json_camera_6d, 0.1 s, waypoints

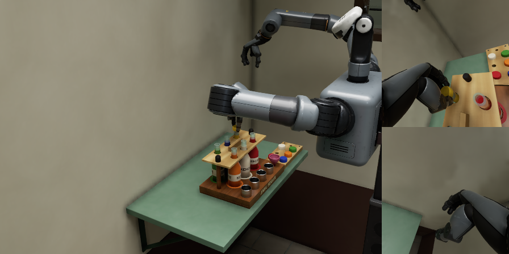R 286 -301 1973, 6 91 41, -65 -28 71, 50, tips 16 13 124, 27 80 125, 6 80 124, -13 40 66. L 200 -2 1796, 2 90 44, 5 44 -90, 25, tips 17 -26 123, 25 -67 124, 6 -69 124, -14 -43 56. Base. Camera 960, -5 -91 -41
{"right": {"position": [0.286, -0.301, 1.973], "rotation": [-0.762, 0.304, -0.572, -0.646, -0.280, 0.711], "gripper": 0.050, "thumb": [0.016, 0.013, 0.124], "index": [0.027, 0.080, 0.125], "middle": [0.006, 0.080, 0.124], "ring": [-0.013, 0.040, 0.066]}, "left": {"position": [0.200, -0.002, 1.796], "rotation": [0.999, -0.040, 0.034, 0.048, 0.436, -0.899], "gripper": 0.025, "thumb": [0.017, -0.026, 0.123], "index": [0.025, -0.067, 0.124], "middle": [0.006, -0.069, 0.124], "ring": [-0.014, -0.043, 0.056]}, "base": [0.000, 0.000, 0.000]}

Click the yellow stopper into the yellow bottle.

{"right": {"position": [0.286, -0.301, 1.974], "rotation": [-0.762, 0.302, -0.573, -0.646, -0.283, 0.709], "gripper": 0.049, "thumb": [0.016, 0.013, 0.124], "index": [0.027, 0.080, 0.125], "middle": [0.006, 0.079, 0.124], "ring": [-0.013, 0.040, 0.067]}, "left": {"position": [0.200, -0.002, 1.795], "rotation": [0.999, -0.042, 0.032, 0.047, 0.417, -0.908], "gripper": 0.011, "thumb": [0.019, -0.048, 0.116], "index": [0.024, -0.058, 0.122], "middle": [0.006, -0.057, 0.120], "ring": [-0.014, -0.044, 0.054]}, "base": [0.000, 0.000, 0.001]}
